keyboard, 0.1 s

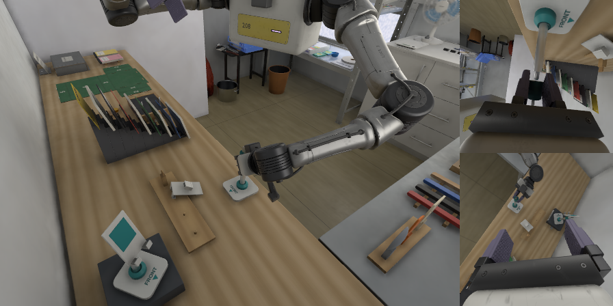R -135 106 627, 46 73 -50, -24 -44 -87, 94. L 49 482 535, -30 63 72, -92 0 -39, 25. Camera 609, 0 65 76, 100 -1 0

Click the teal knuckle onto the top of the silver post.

L> a1 f2 x13
